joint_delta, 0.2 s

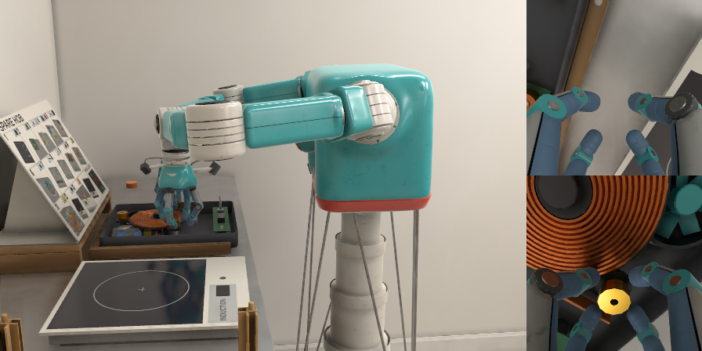R joints 77 31 -72 86 -98 88 -21, 477 -88 864, -2 -1 -100, -2 -100 1, 38, tips 0 -26 123, 26 0 123, 0 26 123, -26 0 124. L joints 78 53 -74 110 -93 85 -124, 425 180 901, -1 0 -100, -96 28 0, 36, tips 0 25 123, 25 0 123, 0 -25 123, -24 0 123. Torso joints 420. Base. Camera 214 1383 1296, 2 -97 -24, -100 -2 0

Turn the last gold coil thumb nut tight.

R509503486502508488225501t500500500i500500500m500500500r500500500 L500500500500500500500501t500499500i500500500m500499500r500500500
